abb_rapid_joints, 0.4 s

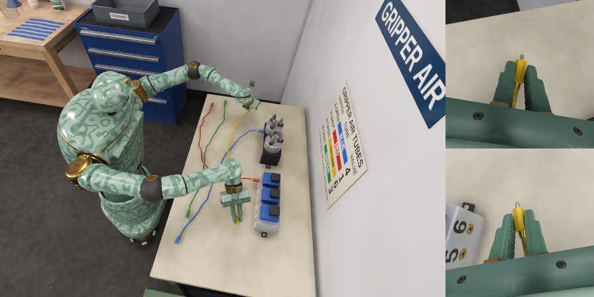R joints 122 12 -117 56 -140 111 69, 719 -253 83, 27 -59 -76, -90 -43 1, 14. L joints 123 36 -115 66 -144 101 64, 710 428 82, 29 59 -75, 90 -44 0, 14. Torso joints 187. Base. Camera 685 -612 1004, -8 60 -80, 98 19 5
T_ROB_R: MoveAbsJ [121.6,12.3,-116.6,55.6,-139.6,111.3,68.6], vmax, fine, tool0;
T_ROB_R: g_MoveTo 13.5;
T_ROB_L: MoveAbsJ [122.7,35.9,-115.3,65.5,-143.6,100.5,63.8], vmax, fine, tool0;
T_ROB_L: g_MoveTo 13.5;
Set_torso [187.0];
Set_base [0.0,0.0,0.0];

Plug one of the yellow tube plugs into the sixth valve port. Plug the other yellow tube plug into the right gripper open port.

T_ROB_R: MoveAbsJ [122.3,21.4,-111.0,64.8,-138.7,94.1,57.2], vmax, fine, tool0;
T_ROB_R: g_MoveTo 0.0;
T_ROB_L: MoveAbsJ [122.2,33.9,-109.4,72.2,-141.1,89.3,55.2], vmax, fine, tool0;
T_ROB_L: g_MoveTo 0.2;
Set_base [-0.1,0.0,0.0];
